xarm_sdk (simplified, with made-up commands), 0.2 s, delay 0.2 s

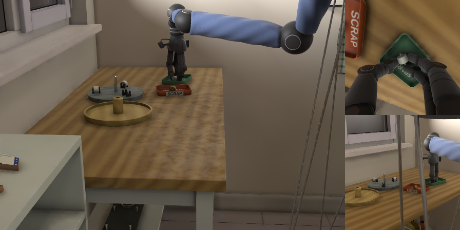R 762 -425 806, 0 1 -100, 68 -73 0, 14, tips 0 -20 176, 15 21 178, -15 13 175. Base. Camera 68 1378 1255, 35 -88 -30, -93 -37 -1
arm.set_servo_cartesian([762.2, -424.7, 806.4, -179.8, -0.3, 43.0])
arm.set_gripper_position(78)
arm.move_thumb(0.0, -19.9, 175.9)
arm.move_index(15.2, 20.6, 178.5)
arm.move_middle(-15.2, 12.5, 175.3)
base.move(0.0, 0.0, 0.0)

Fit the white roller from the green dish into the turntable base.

arm.set_servo_cartesian([762.5, -423.2, 824.1, -179.8, -0.3, 43.3])
arm.set_gripper_position(0)
arm.move_thumb(0.0, -11.8, 172.5)
arm.move_index(15.2, 7.1, 174.4)
arm.move_middle(-15.2, 12.1, 175.3)
